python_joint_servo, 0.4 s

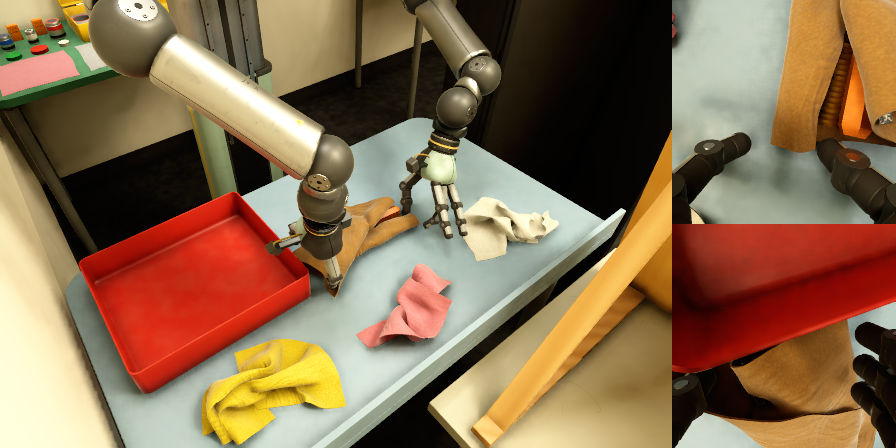R joints 62 17 -102 55 -67 5 -43, 476 -125 38, -29 12 -95, -94 13 31, 95, tips 0 -57 145, 23 55 147, 0 55 147, -23 55 147. L joints 19 24 -32 74 -61 -33 87, 498 118 29, 11 -42 -90, -99 -2 -11, 45, tips 0 32 145, 23 -101 131, 0 -30 147, -23 -103 129. Torso joints 915. Base. Camera 974 -440 714, -58 41 -70, 60 80 -2
right.servo_j([1.085, 0.289, -1.774, 0.964, -1.176, 0.090, -0.746])
right.gripper.move(0.095)
right.move_thumb(0.000, -0.057, 0.145)
right.move_index(0.023, 0.055, 0.147)
right.move_middle(0.000, 0.055, 0.147)
right.move_ring(-0.023, 0.055, 0.147)
left.servo_j([0.332, 0.425, -0.554, 1.297, -1.073, -0.582, 1.526])
left.gripper.move(0.045)
left.move_thumb(0.000, 0.032, 0.145)
left.move_index(0.023, -0.101, 0.131)
left.move_middle(0.000, -0.030, 0.147)
left.move_ring(-0.023, -0.103, 0.129)
torso.move(0.915)
base.move(0.000, 0.000, 0.000)

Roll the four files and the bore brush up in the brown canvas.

right.servo_j([1.077, 0.262, -1.784, 0.910, -1.166, 0.105, -0.768])
left.servo_j([0.339, 0.408, -0.564, 1.279, -1.059, -0.589, 1.518])
left.move_index(0.023, -0.103, 0.129)
left.move_ring(-0.023, -0.102, 0.129)
